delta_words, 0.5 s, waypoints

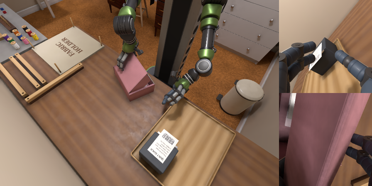R -65 596 562, -20 94 -27, -60 -34 -73, 56, tips 0 -30 143, 12 46 145, -12 40 145. L 135 576 321, -66 4 -75, -38 85 38, 31, tips 0 24 146, 12 -24 147, -12 -24 147. Base. Camera 690, 1 84 54, 100 -1 0

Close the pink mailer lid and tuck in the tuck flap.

R down 3 near 4 tipnear 1 close 15t500499501i500483500m500484499 L right 5 down 3 near 15 tipnear 3 tipright 3t500500500i500500500m500500500 B500500500
